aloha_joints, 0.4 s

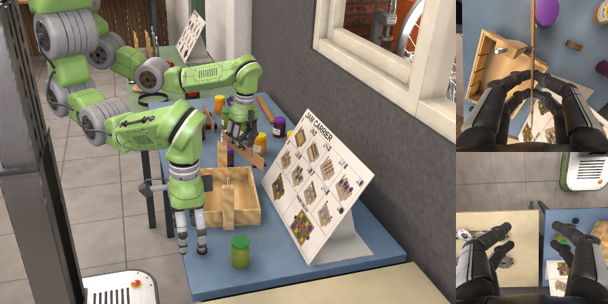R joints 60 -13 84 43 117 151 -33, 296 -569 240, 0 0 -100, 0 100 0, 66, tips 18 -41 147, 18 41 147, -18 41 147, -18 -41 147. L joints -27 27 27 50 130 136 -4, 548 -51 154, -6 0 -100, 94 32 -5, 0, tips 18 6 145, 18 -6 145, -18 -5 146, -18 7 145. Torso joints 800. Base. Camera 209 -1306 841, 20 85 -48, 97 -23 -1
[-0.476, 0.480, 0.463, 0.873, 2.276, 2.372, -0.077, 0.00, 0.018, 0.006, 0.145, 0.018, -0.006, 0.145, -0.018, -0.005, 0.146, -0.018, 0.007, 0.145, 1.050, -0.221, 1.458, 0.756, 2.049, 2.638, -0.574, 0.52, 0.018, -0.041, 0.147, 0.018, 0.041, 0.147, -0.018, 0.041, 0.147, -0.018, -0.041, 0.147, 0.800, 0.000, 0.000, 0.000]

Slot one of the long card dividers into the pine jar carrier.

[-0.569, 0.554, 0.394, 0.803, 2.360, 2.264, -0.214, 0.00, 0.018, -0.019, 0.130, 0.018, 0.029, 0.120, -0.018, 0.031, 0.120, -0.018, -0.028, 0.121, 1.049, -0.222, 1.458, 0.756, 2.049, 2.639, -0.574, 0.52, 0.018, -0.041, 0.147, 0.018, 0.041, 0.147, -0.018, 0.041, 0.147, -0.018, -0.041, 0.147, 0.800, 0.000, 0.000, 0.000]
